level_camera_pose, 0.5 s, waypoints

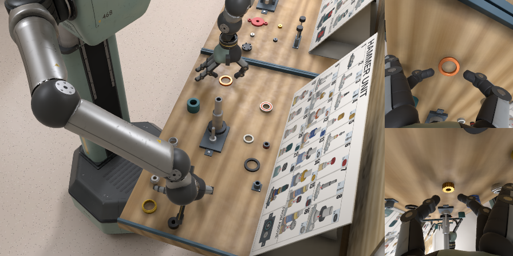R -5 1107 674, 10 84 54, -98 -1 20, 35, tips 0 -27 145, 23 101 131, 0 25 147, -23 102 129. L 112 1119 1126, 0 100 -1, 100 0 -4, 55, tips 0 37 134, 23 -98 133, 0 -35 135, -23 -98 133. Camera 1945, 0 78 62, 100 0 0
R499777418510584554402499520035t500500500i500500500m500500500r500500500 L528780531500600499600500496055t500500500i500500500m500500500r500500500

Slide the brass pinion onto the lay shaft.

R499779418510584554402499520035i500503497r500499500 L528780532500600499600500496055i500496496r500496496
